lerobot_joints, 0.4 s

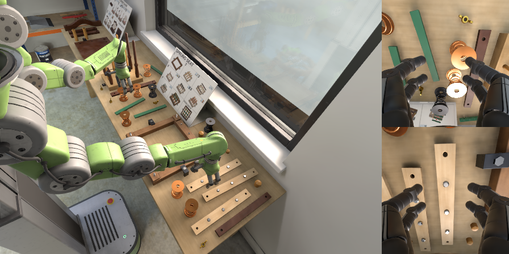R joints 6 12 41 27 151 96 57, 565 -247 59, 0 0 -100, 3 100 0, 76, tips 18 -46 147, 18 46 147, -18 46 147, -18 -46 147. L joints 33 -3 56 39 144 112 21, 463 442 113, 0 0 -100, -1 100 0, 66, tips 18 41 147, 18 -41 147, -18 -41 147, -18 41 147. Torso joints 809. Base. Camera 192 -547 911, 42 51 -75, 83 -54 9
{"right_j1.pos": 6.0, "right_j2.pos": 11.8, "right_j3.pos": 41.3, "right_j4.pos": 27.2, "right_j5.pos": 151.1, "right_j6.pos": 96.1, "right_j7.pos": 56.5, "right_grip.pos": 60, "right_thumb_x.pos": 18.4, "right_thumb_y.pos": -46.2, "right_thumb_z.pos": 147.0, "right_index_x.pos": 18.4, "right_index_y.pos": 45.8, "right_index_z.pos": 146.6, "right_middle_x.pos": -18.4, "right_middle_y.pos": 45.8, "right_middle_z.pos": 146.6, "right_ring_x.pos": -18.4, "right_ring_y.pos": -45.7, "right_ring_z.pos": 146.8, "left_j1.pos": 32.6, "left_j2.pos": -3.5, "left_j3.pos": 55.9, "left_j4.pos": 39.3, "left_j5.pos": 143.7, "left_j6.pos": 111.5, "left_j7.pos": 21.4, "left_grip.pos": 52, "left_thumb_x.pos": 18.4, "left_thumb_y.pos": 40.8, "left_thumb_z.pos": 147.0, "left_index_x.pos": 18.4, "left_index_y.pos": -41.1, "left_index_z.pos": 146.5, "left_middle_x.pos": -18.4, "left_middle_y.pos": -41.1, "left_middle_z.pos": 146.5, "left_ring_x.pos": -18.4, "left_ring_y.pos": 41.1, "left_ring_z.pos": 146.5, "t1.pos": 808.7, "forward.pos": 0.0, "left.pos": 0.0, "turn_left.pos": 0.0}

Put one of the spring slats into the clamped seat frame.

{"right_j1.pos": 5.7, "right_j2.pos": 14.9, "right_j3.pos": 36.2, "right_j4.pos": 26.0, "right_j5.pos": 152.9, "right_j6.pos": 91.8, "right_j7.pos": 58.6, "right_grip.pos": 52, "right_thumb_x.pos": 18.4, "right_thumb_y.pos": -41.2, "right_thumb_z.pos": 147.0, "right_index_x.pos": 18.4, "right_index_y.pos": 40.8, "right_index_z.pos": 146.6, "right_middle_x.pos": -18.4, "right_middle_y.pos": 40.8, "right_middle_z.pos": 146.6, "right_ring_x.pos": -18.4, "right_ring_y.pos": -40.7, "right_ring_z.pos": 146.9, "left_j1.pos": 32.6, "left_j2.pos": -3.3, "left_j3.pos": 55.8, "left_j4.pos": 39.1, "left_j5.pos": 143.7, "left_j6.pos": 111.5, "left_j7.pos": 21.4, "left_grip.pos": 52, "left_thumb_x.pos": 18.4, "left_thumb_y.pos": 40.7, "left_thumb_z.pos": 147.0, "left_index_x.pos": 18.4, "left_index_y.pos": -41.3, "left_index_z.pos": 146.5, "left_middle_x.pos": -18.4, "left_middle_y.pos": -41.3, "left_middle_z.pos": 146.5, "left_ring_x.pos": -18.4, "left_ring_y.pos": 41.3, "left_ring_z.pos": 146.5, "t1.pos": 808.7, "forward.pos": -0.1, "left.pos": -0.1, "turn_left.pos": 0.0}
